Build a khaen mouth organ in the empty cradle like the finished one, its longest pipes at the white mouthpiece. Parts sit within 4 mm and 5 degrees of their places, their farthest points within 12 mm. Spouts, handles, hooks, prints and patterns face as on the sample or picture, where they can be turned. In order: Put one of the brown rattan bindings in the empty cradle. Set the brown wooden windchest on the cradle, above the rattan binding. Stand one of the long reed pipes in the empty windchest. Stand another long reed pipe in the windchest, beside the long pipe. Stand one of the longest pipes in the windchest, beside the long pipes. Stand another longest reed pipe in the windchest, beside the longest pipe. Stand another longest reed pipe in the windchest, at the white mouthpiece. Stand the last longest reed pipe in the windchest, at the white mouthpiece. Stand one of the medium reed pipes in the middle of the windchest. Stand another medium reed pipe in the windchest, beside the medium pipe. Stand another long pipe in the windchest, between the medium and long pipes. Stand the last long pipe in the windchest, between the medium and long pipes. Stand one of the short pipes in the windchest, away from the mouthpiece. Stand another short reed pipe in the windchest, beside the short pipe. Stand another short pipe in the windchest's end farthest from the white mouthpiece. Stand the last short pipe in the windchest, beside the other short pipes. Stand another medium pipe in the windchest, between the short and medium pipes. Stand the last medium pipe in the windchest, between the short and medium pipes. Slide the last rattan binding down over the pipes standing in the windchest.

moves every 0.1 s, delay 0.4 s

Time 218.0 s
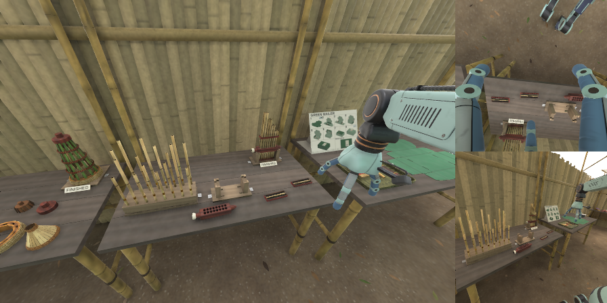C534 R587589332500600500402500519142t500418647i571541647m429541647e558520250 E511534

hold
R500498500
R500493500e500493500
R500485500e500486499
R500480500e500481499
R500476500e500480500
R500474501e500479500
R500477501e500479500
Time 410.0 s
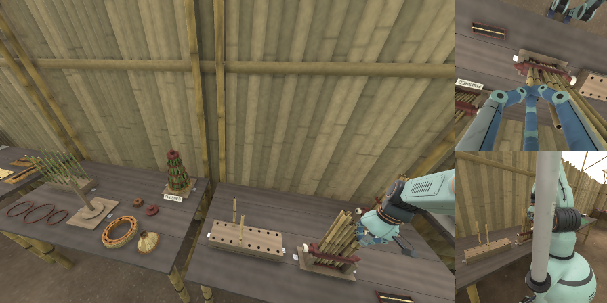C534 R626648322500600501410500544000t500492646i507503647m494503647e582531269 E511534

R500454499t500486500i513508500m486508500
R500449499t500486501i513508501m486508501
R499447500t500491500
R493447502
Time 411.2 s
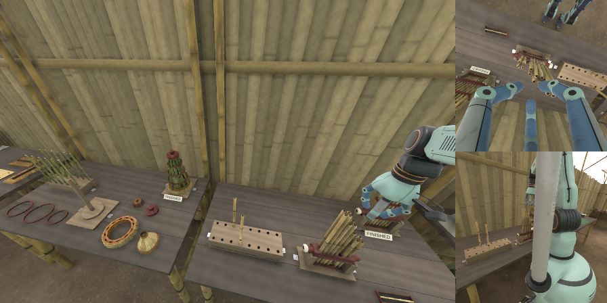C534 R612606324500600501409500541032t500476646i520512647m479512647e567519254 E511534

R450515510500496501500
R449515509500496501500
R448516509500497501500
R449516509501497500500
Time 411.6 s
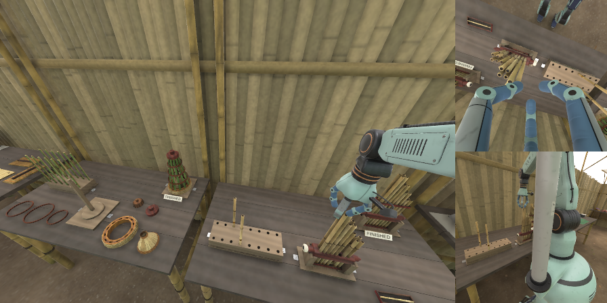C534 R589611328500600500407500537032t500476646i521512647m479512647e560517252 E511534

R450515509500497500500
R449515509500496501500
R450515510500496501500
R450515509500497501500
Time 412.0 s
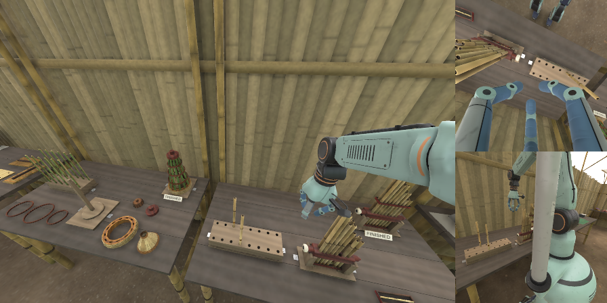C534 R567618332500600500405500532032t500476646i521512647m479512647e555518254 E511534

R449516509500497501500
R449516509501496501500
R450515510501496501500
R455513508500497501500
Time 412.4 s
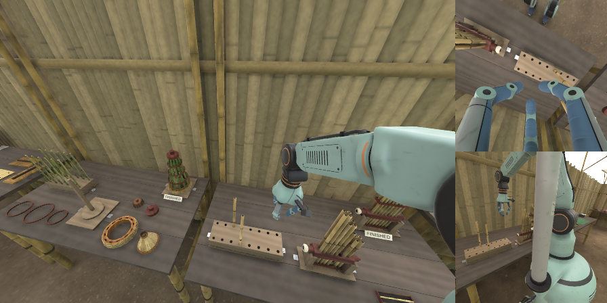C534 R545624336501600500403501526032t500476646i521512647m479512647e550520259 E511534

R463511507500498501500
R476510504
R488509502500499500500
R495505501
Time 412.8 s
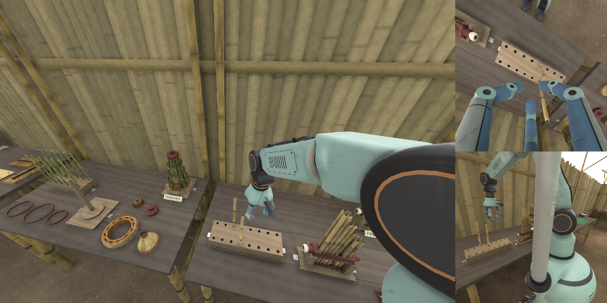C534 R523631340501600500402501521032t500476646i521512647m479512647e543524267 E511534

hold
hold
hold
hold
